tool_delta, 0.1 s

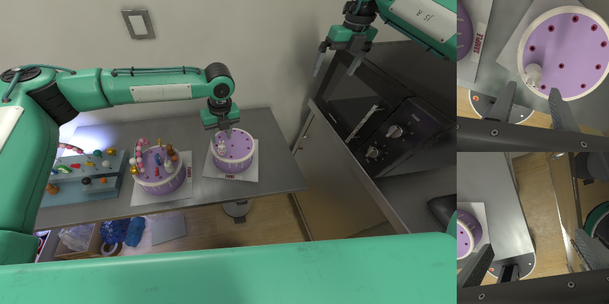R 337 283 546, -1 100 0, 100 1 7, 110. L -26 445 407, 0 100 1, 94 0 34, 44. Base. Camera 631, 0 79 61, 100 0 0

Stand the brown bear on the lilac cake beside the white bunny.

R500500500 L503484452500500500500 B500500500
